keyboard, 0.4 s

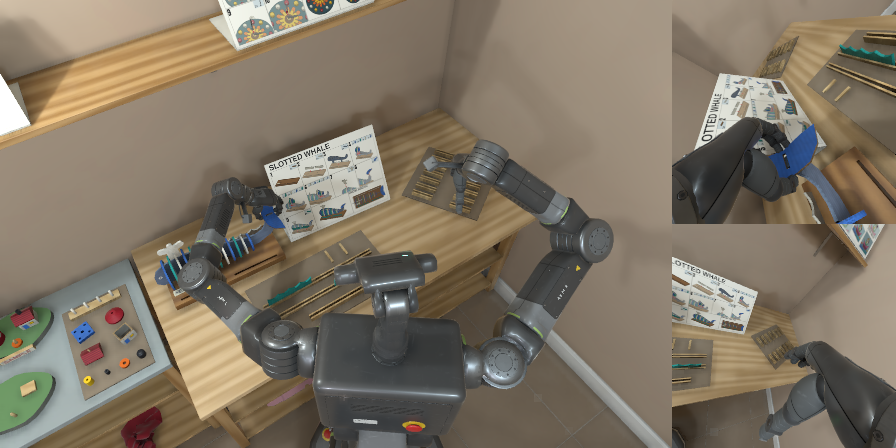R 257 844 756, 0 100 0, 9 0 100, 96, tips 15 -12 123, 21 106 124, 4 106 125, -13 107 122, -28 104 102. L -281 1193 984, -7 99 15, -89 1 -45, 40, tips 14 -19 124, 24 -74 125, 6 -73 125, -10 -43 56, -22 -42 51. Base. Camera 1360, -4 79 62, 100 4 0

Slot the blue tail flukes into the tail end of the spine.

R> d1 L> d1 f10 s1 k6 l3 x15
